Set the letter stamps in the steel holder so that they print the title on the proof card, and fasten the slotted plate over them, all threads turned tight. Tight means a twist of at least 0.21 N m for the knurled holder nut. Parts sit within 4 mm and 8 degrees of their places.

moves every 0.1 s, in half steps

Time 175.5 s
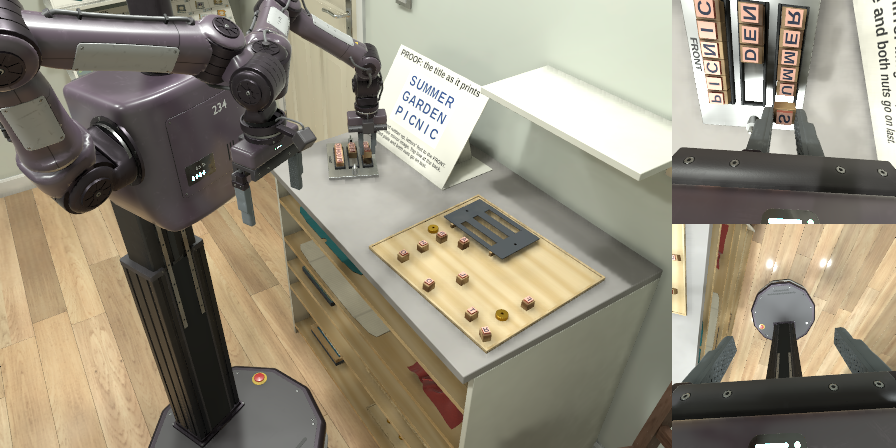C538 R468646453500600500440500420110e399558415 L517736636501600500600499504023e463619614

L498528499500502500500
L498526499
L497520501500500500500
L497512501
L497510498
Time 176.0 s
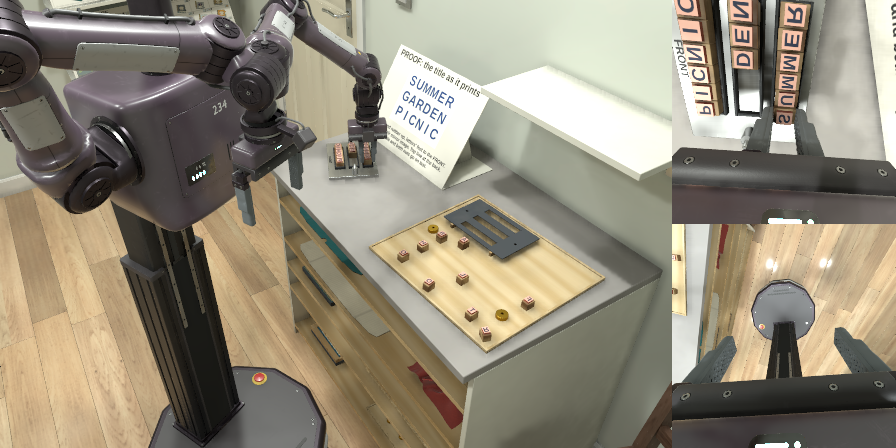C538 R468646453500600500440500420110e399558415 L517743636500600500600500503023e466622614

L498506499
L498502499
hold
hold
L498500499500500500510
L498500499500500500507
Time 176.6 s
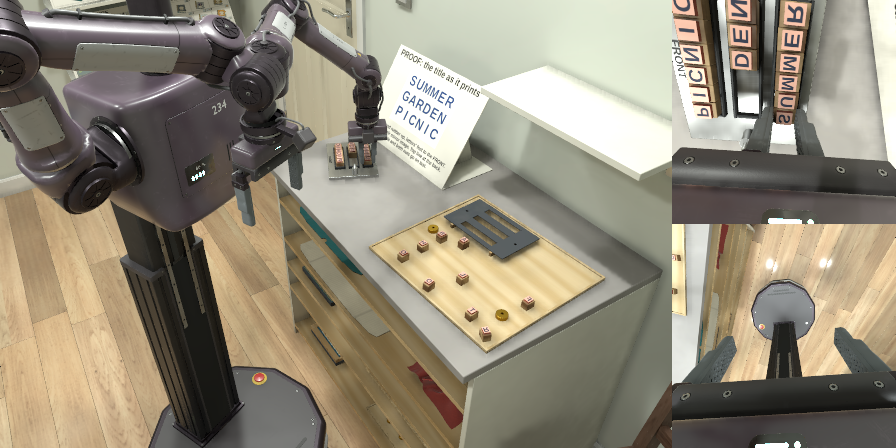C538 R468646453500600500440500420110e399558415 L517744636500600500600500503023e466622614

hold
hold
L498498499
L497486498
L497472498
